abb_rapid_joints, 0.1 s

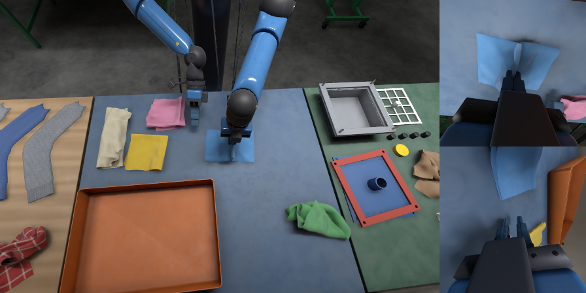R joints -53 -18 88 -45 -51 -13, 360 -48 41, 68 0 -73, 73 -1 68, 20. L joints -19 5 80 0 -85 19, 441 91 58, 0 0 -100, -1 -100 0, 6. Torso joints 840. Base. Camera 738 10 704, -39 5 -92, 0 100 6
T_ROB_R: MoveAbsJ [-52.9,-17.6,87.5,-45.2,-50.6,-12.8], vmax, fine, tool0;
T_ROB_R: g_MoveTo 19.9;
T_ROB_L: MoveAbsJ [-19.1,5.0,80.0,0.0,-85.1,18.8], vmax, fine, tool0;
T_ROB_L: g_MoveTo 6.2;
Set_torso [840.4];
Set_base [0.0,0.0,0.0];

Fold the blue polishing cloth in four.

T_ROB_L: MoveAbsJ [-19.1,4.6,82.4,0.0,-87.1,18.8], vmax, fine, tool0;
T_ROB_L: g_MoveTo 6.5;
